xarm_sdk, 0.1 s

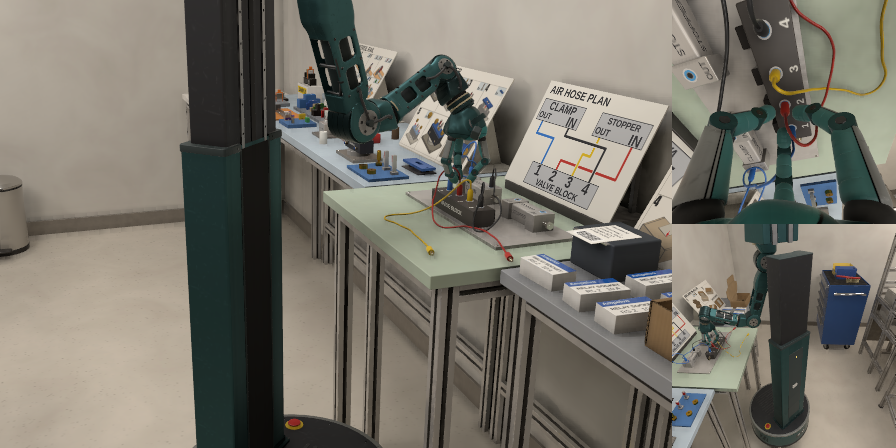R 294 319 94, -2 0 -100, -100 -1 2, 24, tips 0 -21 152, 18 10 152, -18 10 152. Base. Camera 760 -1366 535, -40 86 -31, 91 43 1
arm.set_servo_cartesian([294.2, 318.6, 94.1, 179.1, 0.0, -89.4])
arm.set_gripper_position(140)
arm.move_thumb(0.0, -20.7, 152.2)
arm.move_index(17.7, 10.2, 152.0)
arm.move_middle(-17.6, 10.2, 151.9)
base.move(0.0, 0.0, 0.0)

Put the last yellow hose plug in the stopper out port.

arm.set_servo_cartesian([296.4, 318.4, 115.0, 179.1, -0.1, -89.5])
arm.set_gripper_position(141)
arm.move_thumb(0.0, -20.1, 152.2)
arm.move_index(17.7, 9.9, 152.0)
arm.move_middle(-17.5, 10.8, 151.9)
base.move(0.1, 0.0, 0.0)
